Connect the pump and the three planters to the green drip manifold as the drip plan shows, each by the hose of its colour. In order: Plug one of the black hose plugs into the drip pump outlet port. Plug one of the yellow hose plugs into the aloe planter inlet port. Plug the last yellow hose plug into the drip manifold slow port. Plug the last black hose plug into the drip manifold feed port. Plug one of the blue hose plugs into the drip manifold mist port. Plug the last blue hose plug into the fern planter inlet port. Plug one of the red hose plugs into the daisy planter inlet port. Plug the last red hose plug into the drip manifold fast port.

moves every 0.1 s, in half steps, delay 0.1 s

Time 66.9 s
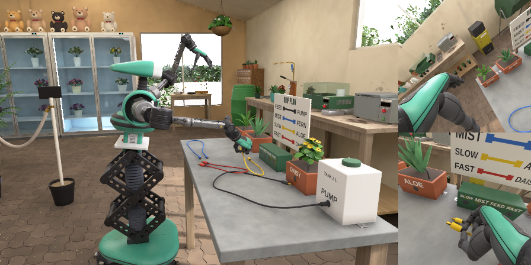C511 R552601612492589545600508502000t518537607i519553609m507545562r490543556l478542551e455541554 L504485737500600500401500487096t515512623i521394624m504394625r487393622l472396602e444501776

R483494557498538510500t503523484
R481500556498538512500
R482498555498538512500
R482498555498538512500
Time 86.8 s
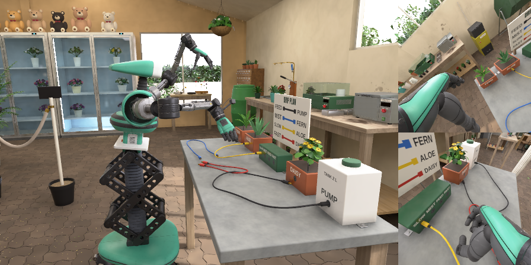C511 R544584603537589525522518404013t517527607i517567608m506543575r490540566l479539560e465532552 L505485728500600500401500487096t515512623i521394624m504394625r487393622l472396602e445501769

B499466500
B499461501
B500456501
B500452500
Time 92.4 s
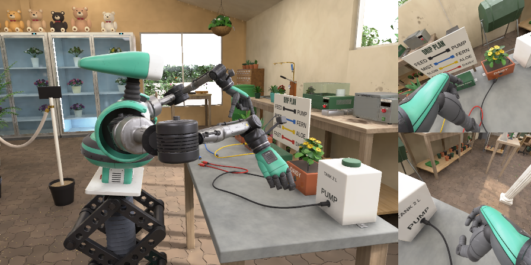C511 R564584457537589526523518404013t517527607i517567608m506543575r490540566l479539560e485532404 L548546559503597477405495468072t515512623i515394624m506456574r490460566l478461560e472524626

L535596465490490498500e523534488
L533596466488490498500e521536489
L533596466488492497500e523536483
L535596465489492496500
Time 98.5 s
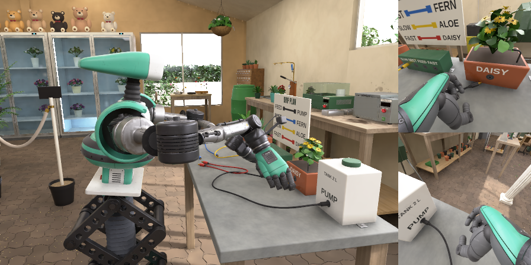C511 R564584456537589526523518404013t517527607i517567608m506543575r490540566l479539560e485532404 L572604532536587466428503431013t517473606i517433607m506456574r491460566l479461560e491552602

L511498504503494503500
L521498508507486506500t501496499i501504499m500500499r500500499l500500499
L531498511509480511500t500498500i500502500m500501500r499500500l500499500
L536500513510478513500t500497499i500503499l500500499
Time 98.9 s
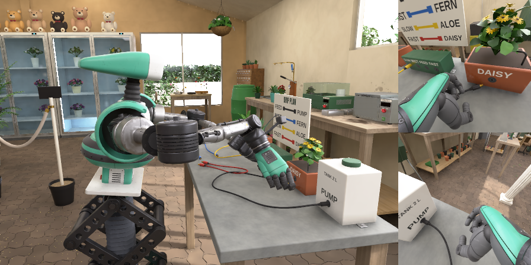C511 R564584457537589526523518404013t517527607i517567608m506543575r490540566l479539560e485532404 L576604534535589473434503425010t517471606i518436607m507456574r490460566l479461559e493552597

L533498512508484509500t501492497i501507497m500500497r500499498l500500498
L524498511504492505500t500501500i500501500m500499500r500499500l501500500
L515498509t500498500i500503500m500500499r500500499l500500499
Lt499504502i499496502m500500502r500500501l500500501
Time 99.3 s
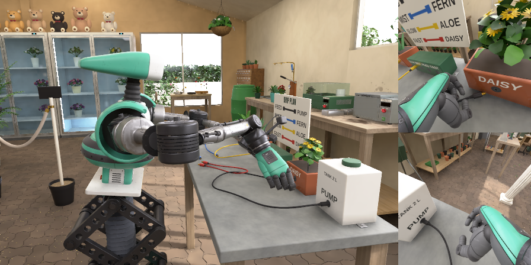C511 R564584457537589526523518404013t517527607i517567608m506543575r490540566l479539560e485532404 L581604536533592478439503420005t517468605i518439606m507456573r490460565l479461558e495551591

L500500500t500502501l500500501
Lr500500501
hold
hold
L505510502502498499500
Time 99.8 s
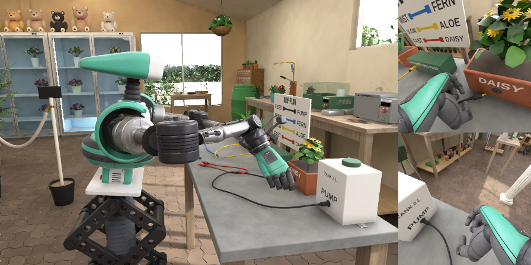C511 R564584456537589526523518404013t517527607i517567608m506543575r490540566l479539560e485532404 L581604536533592478439503421009t517470606i518436608m507456574r490460566l479461559e495551591

L512520503
L514526503500496500500
L512524503e503504486
L507522501
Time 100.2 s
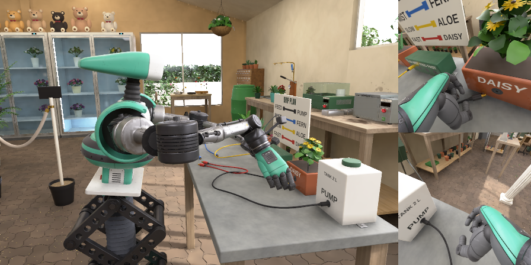C511 R564584456537589526523518404013t517527607i517567608m506543575r490540566l479539560e485532404 L584608537533592480441503419009t517470606i518436608m507456574r490460566l479461559e495553588

L504518500499498498500
L501518502
L501516502
L500514500
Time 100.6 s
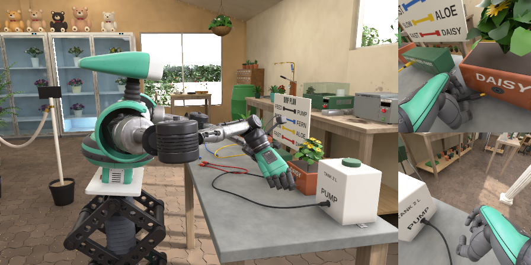C511 R564584456537589526523518404013t517527607i517567608m506543575r490540566l479539560e485532404 L584613537534592480442503419009t517470606i518436608m507456574r490460566l479461559e495555587

L500510500
L500506500
hold
Lt500501501
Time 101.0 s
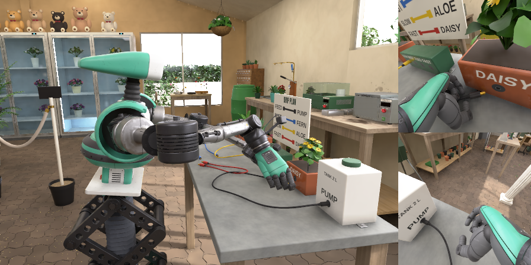C511 R564584456537589526523518404013t517527607i517567608m506543575r490540566l479539560e485532404 L584614537534592480442503419009t518470605i518436608m507456574r490460566l479461559e495555587

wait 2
L502502499t500501502
L502500499t499498501i500503500
Lt500496501i501505500
Lt500496500
L500502500t500497500i501505500
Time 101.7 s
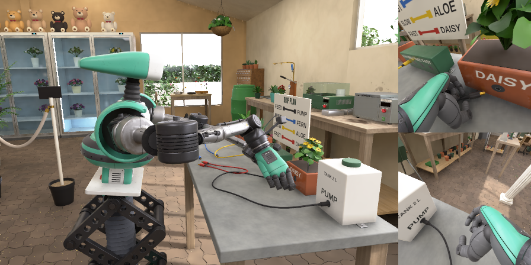C511 R564584456537589526523518404013t517527607i517567608m506543575r490540566l479539560e485532404 L585614537534592479442503419005t518467606i518439608m507456574r490460566l479461559e495555587

Li500505500
Lt500498500i500505500
Lt499498500i500505500
Lt500497500i501505500
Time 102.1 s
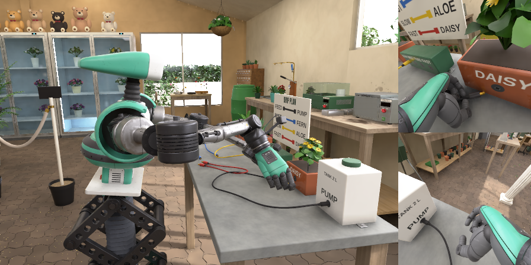C511 R564584456537589526523518404013t517527607i517567608m506543575r490540566l479539560e485532404 L585614537534592480442503419000t518465606i519445608m507456574r490460566l479461559e495555587

Lt500502500i501505499
Lt500497498i501505497
Lt501487493i503512492m500500497r500500498l500500498
Lt502479487i504518486r500500497l501500497
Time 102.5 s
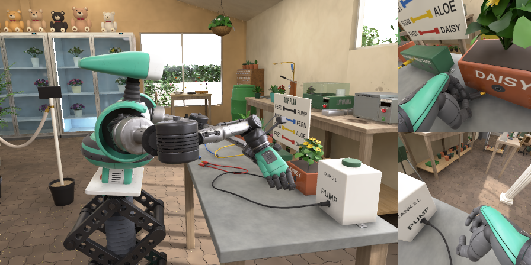C511 R564584457537589526523518404013t517527607i517567608m506543575r490540566l479539560e485532404 L585614537534592480442503419000t519464606i519448608m507456573r490460565l478461559e495555587

Lt501482490i503515489m500500497r500500497
Lt501484492i503514491m500500497r500500497l501499497
L500496500t500489495i502510494m500500497r500500497
L494484502m500500497r500500497l500500498
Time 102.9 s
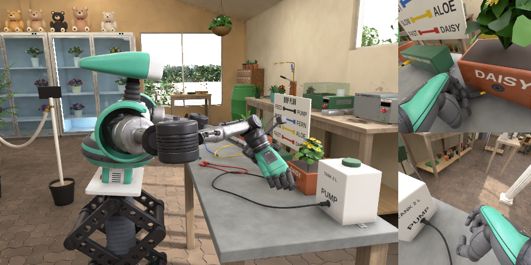C511 R564584456537589526523518404013t517527607i517567608m506543575r490540566l479539560e485532404 L585614537534592480442503419000t518464606i519448608m507456569r490460561l479460555e495555587

L489470505m500500497r500500497l500500498
L484458509m500500497l500500498
L481454511m500500497r500499497l500499498
L486470508m500500497l500499498
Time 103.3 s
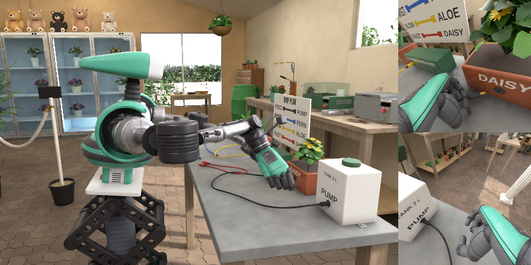C511 R564584456537589526523518404013t517527607i517567608m506543575r490540566l479539560e485532404 L582608538534592480442504419000t518464606i519448608m507456566r490460558l479460553e495552591

L494488502m500499498
Lr499499499l500499499
Lm500499499
Lr500498499
